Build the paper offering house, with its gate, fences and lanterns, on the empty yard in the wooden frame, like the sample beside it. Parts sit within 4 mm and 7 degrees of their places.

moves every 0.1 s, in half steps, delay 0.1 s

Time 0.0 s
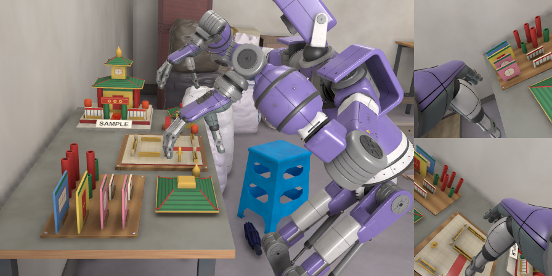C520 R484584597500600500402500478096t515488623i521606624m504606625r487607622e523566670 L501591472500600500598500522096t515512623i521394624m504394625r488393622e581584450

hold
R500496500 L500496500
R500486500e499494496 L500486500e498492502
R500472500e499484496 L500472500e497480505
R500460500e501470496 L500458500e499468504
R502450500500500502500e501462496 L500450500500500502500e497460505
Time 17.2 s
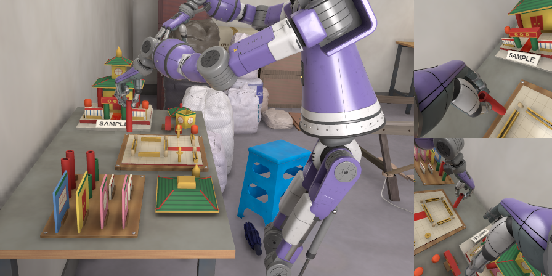C520 R473565669500600500418499443096t515488623i521606624m504606625r487607622e562535700 L441605611500600500593500464014t516467624i524437625m506440625r489457556e512558547

L513532531e498486520
L503526508
hold
hold
L500500500
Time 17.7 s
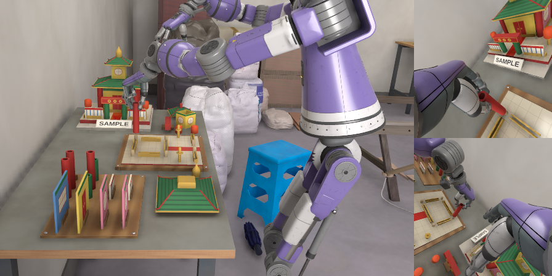C520 R473565669500600500418499443096t515488623i521606624m504606625r487607622e562535700 L445610623500600500591500458014t516467624i524437625m506440625r489457556e512555552

L500502500
L500504498504500502500
L498508498506500501500e497502488
L498514498e497498492
L498518500e498496500
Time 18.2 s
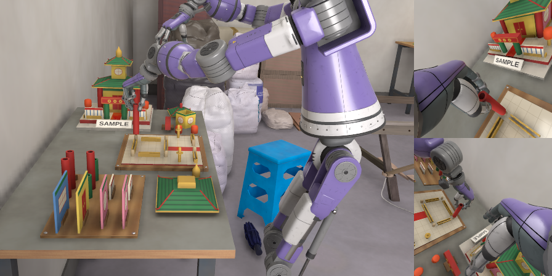C520 R473565669500600500418499443096t515488623i521606624m504606625r487607622e562535700 L444611622499600502591502458014t516467624i524437625m506440625r489457556e512555551

L502524500e500500504
L500526500e503500506
L500524500e503500508
L500522500e503500506
L500512500e500498504
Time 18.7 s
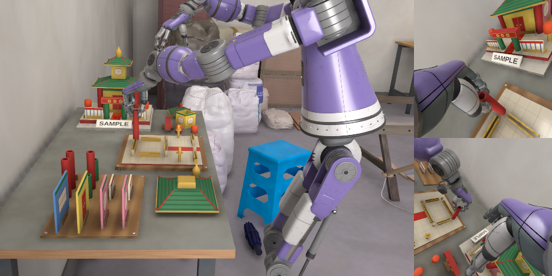C520 R473565669500600500418499443096t515488623i521606624m504606625r487607622e562535700 L444617622499600502591502458014t516467624i524437625m506440625r489457556e512555552

L500504500t500492498i499505498m501503499
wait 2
Lt500494498i499504499m500502499
L500500500t500498500i500501500m500501500
Lt500501500i500499500m500499500
Lt500501500i500499500m500499500
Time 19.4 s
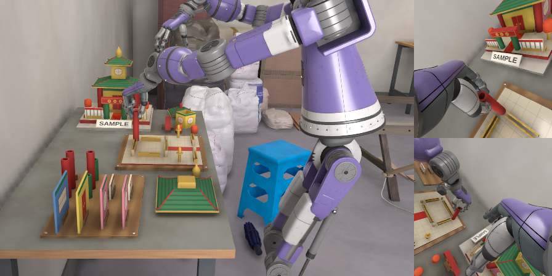C520 R473565669500600500418499443096t515488623i521606624m504606625r487607622e562535700 L445618622499600502591502458015t515468625i524437625m507440625r489457556e512555552

Lt500502500i500498500m500498500
Lt500502500i500497500m500497500
Lt500506500i500494500m500493500r500501502
Lt500508500i500493500m500491500r500501505
Lt500501500i500501500m500499500r501503506
L500486500t500503500i500499500m500497500r501502506e491486493
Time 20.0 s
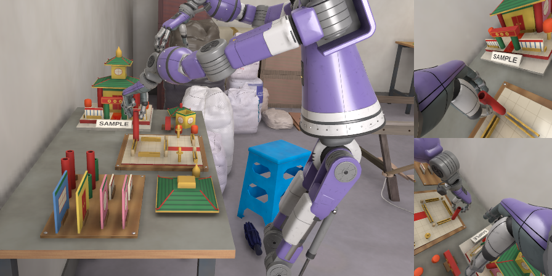C520 R473565669500600500418499443096t515488623i521606624m504606625r487607622e562535700 L444618622499600502591502458028t515474625i524430625m507432625r489458558e512555552

L500470500r501501505e482474483
L497444488500502500500e475466466
L496426474r500500502e474466450
L489434445500504500500e476474428
L487470417500506500500
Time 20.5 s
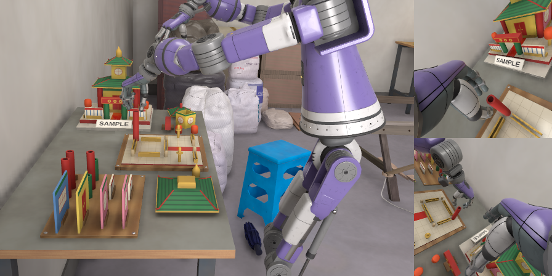C520 R473565669499600499418499443096t515488623i521606624m504606625r487607622e562535700 L444608620499600502590502457032t515477625i524429625m507429625r490460565e508549546

L483500397500508498500
L482508391500510498500
L482510391498510498500
L482510391498508500500
L482510391500508500500
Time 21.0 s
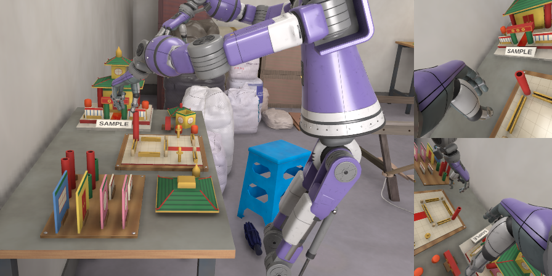C520 R473565669500600499418499443096t515488623i521606624m504606625r487607622e562535700 L440605596500600502587501451033t515477625i524429625m507429625r490460566e506549523

L484512389500508500500
L482510391498508500500
L482510391498508498500
L482512391500508498500
L482512391500508500500
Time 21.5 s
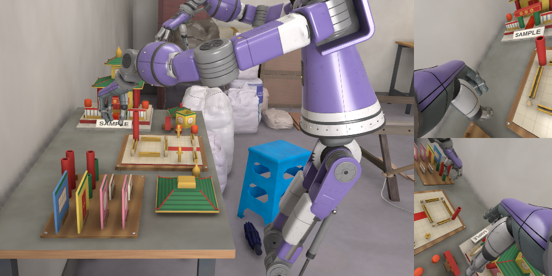C520 R473565669500600500418499443096t515488623i521606624m504606625r487607622e562535700 L436608568500600501583501445033t515477625i524429625m507429625r490460566e511549505

L482512391498510500500
L481508393498510500500
L483510393500508500500e510492473
L483510399500508500500
L486508413498506500500
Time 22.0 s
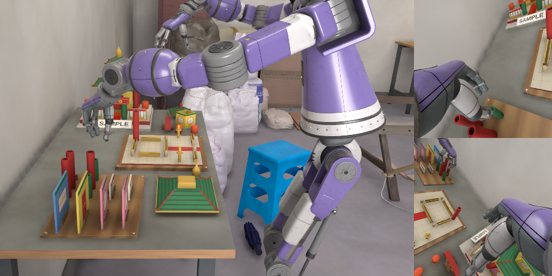C520 R473565669500600500418499443096t515488623i521606624m504606625r487607622e562535700 L432610543500600501579501439033t515477625i524429625m507429625r490460566e515548495

L490508437498506500500
L495504462
hold
hold
hold
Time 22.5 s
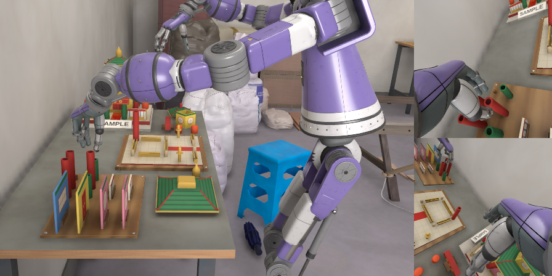C520 R473565669500600500418499443096t515488623i521606624m504606625r487607622e562535700 L429612526500600500576500435033t515477625i524429625m507429625r490460566e516548493

L498516500t500495500i500503500m500504500
L498532500t500494500i500505500m500505500
L500538500t500494500
L500532500t500495500i500505500m500505500
L500522500t500495500i500505500m500505500
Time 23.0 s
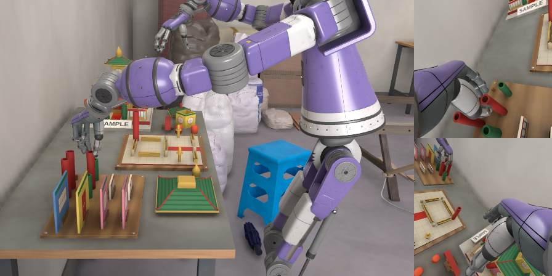C520 R473565669500600500418499443096t515488623i521606624m504606625r487607622e562535700 L429616526500600500576500435024t515472625i524433625m507433625r490460566e516550496

L500512502t500495500i500505500m500505500
L500506500t500499500i500505500m500505500
Lt500496499i499501500m500501500
Lt501491497i499502499m499502498r500499498
Lt501488496m499502498r500500497
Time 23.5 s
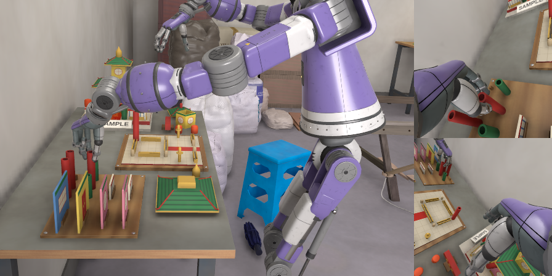C520 R473565669500600500418499443096t515488623i521606624m504606625r487607622e562535700 L429620526500600500576500436016t515470625i524439626m507439626r490460566e516552498

Lt501489497i499505498m500505498
Lt500491498r500500497
L500498500t500492498r500500497
L500480500
L500456502r500500497
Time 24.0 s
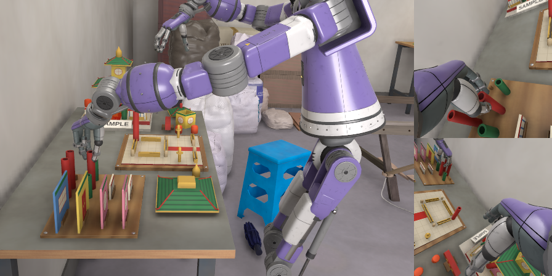C520 R473565669500600500418499443096t515488623i521606624m504606625r487607622e562535700 L429620526500600500576500436015t515467625i524437625m507438625r490460561e516552498

L503424508
L508408521
L520416546r500499498e503460468
L533434575e502466478
L542466595e499484492
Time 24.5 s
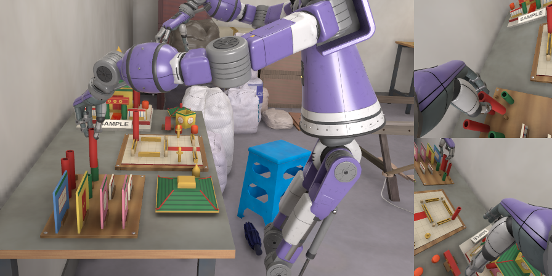C520 R473565669500600500418499443096t515488623i521606624m504606625r487607622e562535700 L431603531499600500577500436015t515467625i524438625m507438625r490459558e517544490

L545490602r500499499e495500507
L546506608e489508517
L546508608502500498500
L546508608
L547508604
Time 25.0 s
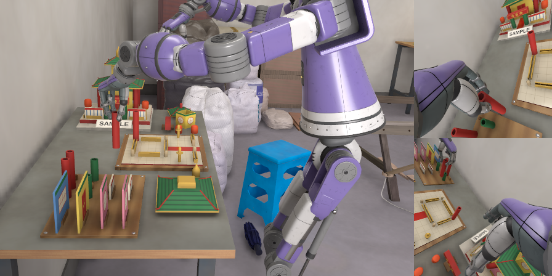C520 R473565669500600500418499443096t515488623i521606624m504606625r487607622e562535700 L441599554499600500576500436015t515467625i524438625m507438625r490458556e515543491

L547508606
L545508604
L548508608e479514560
L545508606
L545506606
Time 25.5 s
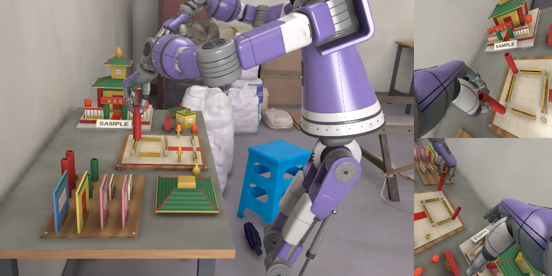C520 R473565669500600500418499443096t515488623i521606624m504606625r487607622e562535700 L454601583501600500577500436015t515467625i524438625m507438625r490458556e511548503

L545510604
L547508604
L547508606e491512583
L545512604
L541518597
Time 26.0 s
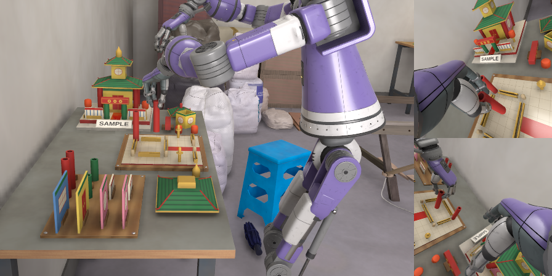C520 R473565669500600500418500443096t515488623i521606624m504606625r487607622e562535699 L466603610501600500577500436015t515467625i524438625m507438625r490458556e508552523

L530532566
L515538533
L505528508
L500510502
hold
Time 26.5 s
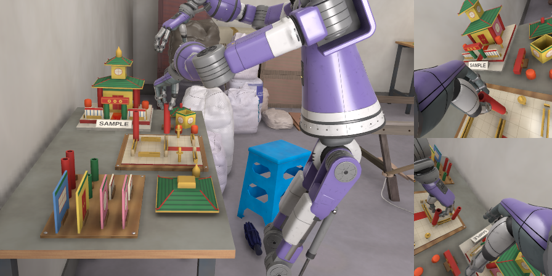C520 R473565669500600500418499443096t515488623i521606624m504606625r487607622e562535700 L472610625501600500577499436015t515467625i524438625m507438625r490458556e510556536

hold
L500504498498500502500
L500510498
L502514500498500502500
L500518500
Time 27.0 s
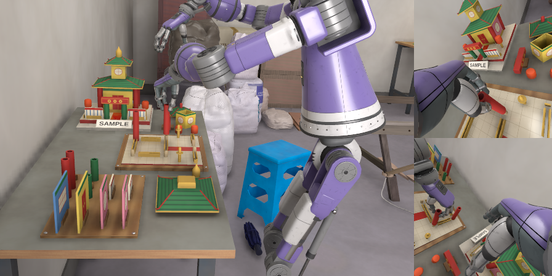C520 R473565669500600500418499443096t515488623i521606624m504606625r487607622e562535700 L472611625500600500576500436015t515467625i524438625m507438625r490458556e510557536

L500522500
L500526500
L500524500
L500522500
L500514500
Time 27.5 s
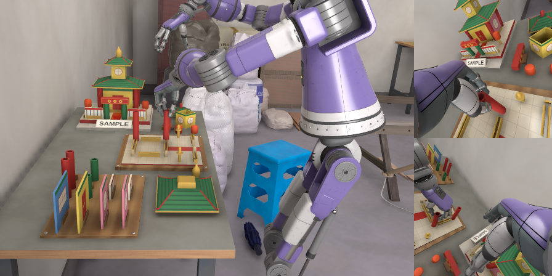C520 R473565669500600500418499443096t515488623i521606624m504606625r487607622e562535700 L472617625499600499577500436015t515467625i524438625m507438625r490458556e511559537

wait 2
Lt500493498i500503499m499504499r500499500
L500500498t500498500i500501500m500501500
Lt500501500i500499500m500499500r500501500
Lt500501500i500499500m501498500r500501500
Lt500502500i500498500m500498500
Lt500502500i500497500m500497500
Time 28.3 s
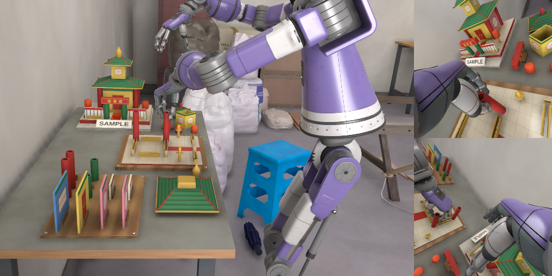C520 R473565669500600500418499443096t515488623i521606624m504606625r487607622e562535700 L472618625499600499577500436017t515469625i524437625m507437625r490458556e512560537

Lt500506500i500494500m500495500r500500502
Lt500508500i500493500m500493500r500501505
L500498500t500501500i500501500m499500500r500501505
L500484500t500503500i500499500m500498500r500501506e492486499
L500464500m500499500r500501505
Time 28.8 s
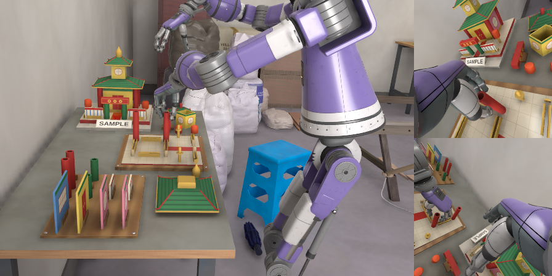C520 R473565669500600500418499443096t515488623i521606624m504606625r487607622e562535700 L472618625499600499577500436031t515476625i524430625m507430625r490459559e512560537

L493438487500498500500
L481424470500492500500r500500502
L465438439500486500500
L452470416500482498500
L443496399500478498500e498490432
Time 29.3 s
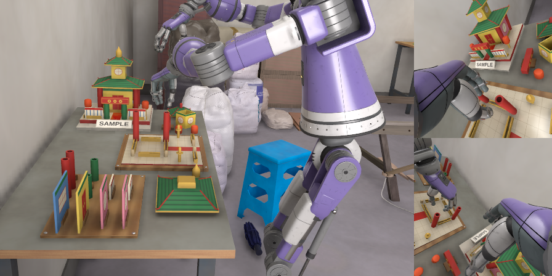C520 R473565669499600500418499443096t515488623i521606624m504606625r487607622e562535699 L468604619498600499580501439032t515477625i524430625m507430625r490460565e508554531

L441502395500476500500e502490432
L441504397500476500500e505490437
L443504399500478500500
L439504395500476500500
L441504397500476500500
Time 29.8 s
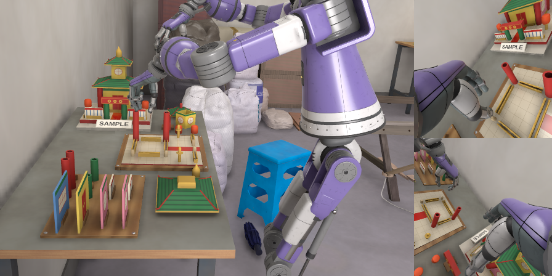C520 R473565669500600500418499443096t515488623i521606624m504606625r487607622e562535700 L454604593499600499590500456033t515477625i524430625m507430625r490460566e509551514

L443504401500478500500
L441504397500476500500e509488461
L443502401500478500500e507486467
L443502397500476500500e506486471
L443504397500476500500
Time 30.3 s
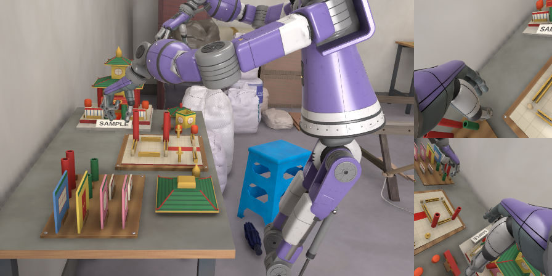C520 R473565669499600500418499443096t515488623i521606624m504606625r487607622e562535700 L439605567500600500597500476033t515477625i524430625m507430625r490460566e512549504

L441504399500476500500
L441502397500478500500
L441504397500478500500
L443508399500476500500
L445512402500478502500
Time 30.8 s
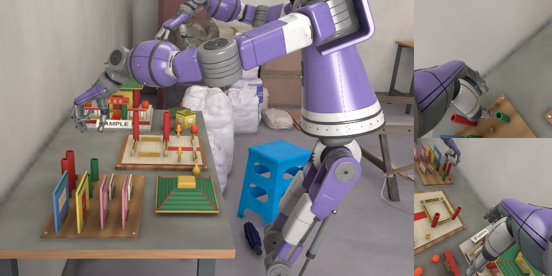C520 R473565669500600500418499443096t515488623i521606624m504606625r487607622e562535700 L424606540501600500600499496033t515477625i524430625m507430625r490460566e512547500

L460524431500484502500
L477536462
L491532489498496500500
hold
hold
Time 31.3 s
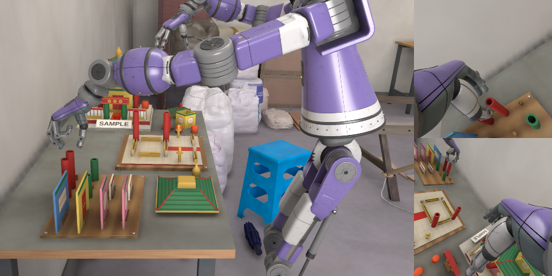C520 R473565669500600500418499443096t515488623i521606624m504606625r487607622e562535700 L415611525500600501600499508033t515477625i524430625m507430625r490460566e510548506

hold
L500516502t500496500i500501500m500502500
L500532504t500493500i500505500m500505500
L500540504m500505500
L500532502t500494500i500505500m500506500
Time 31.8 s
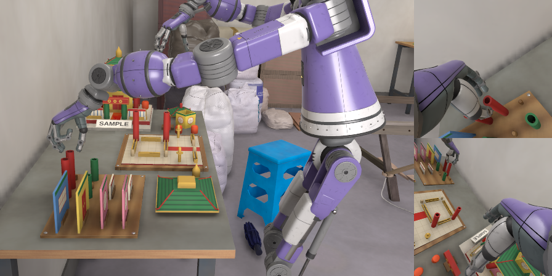C520 R473565669500600500418499443096t515488623i521606624m504606625r487607622e562535700 L415614525500600500600500509030t515475625i524430625m506431625r490460566e510549508

L500522500t500495500i500505500m500506500
L500512500t500494500i500505500m500506500
Lt500499500i500505500m500501500
Lt501496499i499501500m500502499
Lt501491497i499502499m500503498r500500499
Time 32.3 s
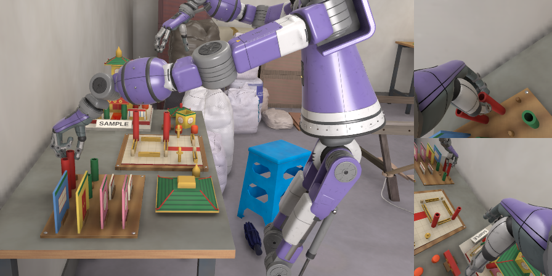C520 R473565669499600500418499443096t515488623i521606624m504606625r487607622e562535700 L415620526500600500600500508016t515469625i524438626m507438626r490460566e510551511

Lt501488496i499503498m500504498r500500497
Lt501490497
Li499506498m499505498r500500497
L500498500i499506499r500500497
L500482500
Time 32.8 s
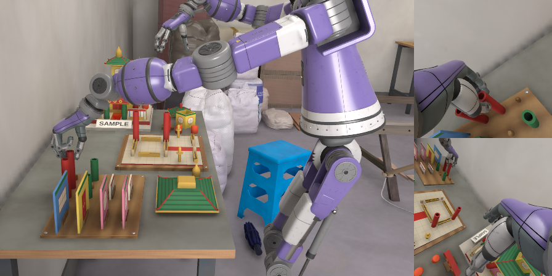C520 R473565669500600500418499443096t515488623i521606624m504606625r487607622e562535700 L415620526500600500600500508014t515467624i524437625m507438625r490460563e510551511

L500460500r500500497e500480472
L503430506e502468458
L510412517r500499497e504464453
L522416542
L536434567
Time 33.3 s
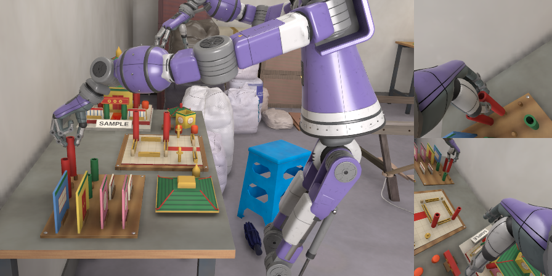C520 R473565669500600500418499443096t515488623i521606624m504606625r487607622e562535700 L416608527500600500600500509014t515467624i524437626m506439625r490459558e510546504

L546468586r499499499
L550492594
L553508600
L553510598t500491498m500504499r500499499e494512525
L553512596e493512531
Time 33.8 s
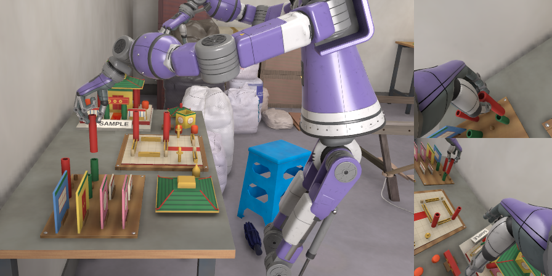C520 R473565669500600500418499443096t515488623i521606624m504606625r487607622e562535700 L427600548500600500600500509014t515467624i524437626m506439625r489458557e511546502

L553514600e493514539
L551514598e494518545
L551514596e492518551
L553518596e495520555
L546524586e499520554
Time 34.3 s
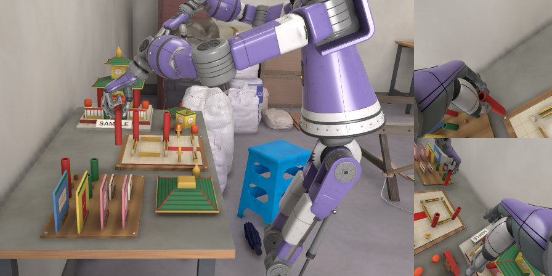C520 R473565669500600500418499443096t515488623i521606624m504606625r487607622e562535700 L441603573500600500600500508014t514467625i524438626m506439625r490457556e509550512

L531534557
L514538527
L505526508
hold
L500500500
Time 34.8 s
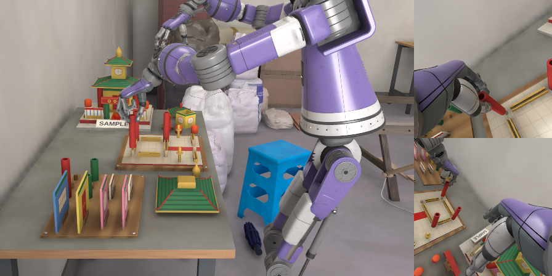C520 R473565669500600500418499443096t515488623i521606624m504606625r487607622e562535700 L448610586500600500600500509014t514467625i524438626m506439625r490457556e509555522

hold
hold
L500504498502500502500
L502508498504500504500
L502514500
L500518500
